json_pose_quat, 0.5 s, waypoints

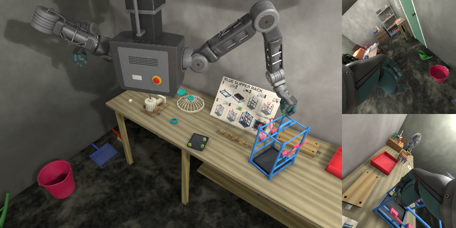R 129 -719 293, -1 0 -100, -49 -87 1, 10, tips 16 35 124, 24 60 125, 5 60 125, -11 43 55. L 113 523 453, -1 1 -100, 95 -30 -1, 26, tips 15 -26 124, 24 -68 126, 6 -67 125, -10 -40 66. Base. Camera -968 -420 1078, 74 25 -63, 29 -96 -3
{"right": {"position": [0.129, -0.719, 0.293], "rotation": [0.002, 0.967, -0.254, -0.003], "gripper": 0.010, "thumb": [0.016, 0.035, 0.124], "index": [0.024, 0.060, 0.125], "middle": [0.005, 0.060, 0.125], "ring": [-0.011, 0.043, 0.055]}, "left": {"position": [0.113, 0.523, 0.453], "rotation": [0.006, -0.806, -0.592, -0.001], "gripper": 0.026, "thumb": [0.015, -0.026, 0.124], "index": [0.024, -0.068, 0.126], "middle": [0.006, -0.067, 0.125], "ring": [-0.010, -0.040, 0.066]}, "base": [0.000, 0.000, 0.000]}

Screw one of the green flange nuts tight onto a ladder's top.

{"right": {"position": [0.130, -0.719, 0.296], "rotation": [0.002, 0.978, -0.207, -0.003], "gripper": 0.015, "thumb": [0.016, 0.032, 0.124], "index": [0.024, 0.063, 0.125], "middle": [0.005, 0.064, 0.125]}, "left": {"gripper": 0.027, "thumb": [0.015, -0.025, 0.124], "middle": [0.006, -0.068, 0.125], "ring": [-0.010, -0.041, 0.065]}}
